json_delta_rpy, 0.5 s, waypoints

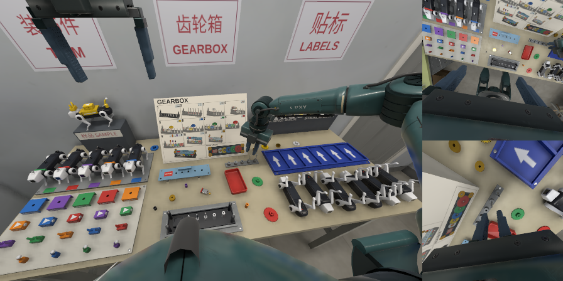R 511 -244 97, 0 0 -100, -70 -71 0, 20. L 400 119 462, 0 0 -100, 0 -100 0, 110. Base. Head -8 42. Camera 112 -12 538, 74 -10 -67, -14 -99 0

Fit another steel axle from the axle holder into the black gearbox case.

{"right": {"position": {"x": 7.2, "y": -6.0, "z": -6.0}, "rotation": {"roll": -0.5, "pitch": -0.3, "yaw": -0.2}}, "left": {"position": {"x": 0.0, "y": 0.4, "z": 0.3}}, "head": {"pan": 0.0, "tilt": -0.1}}
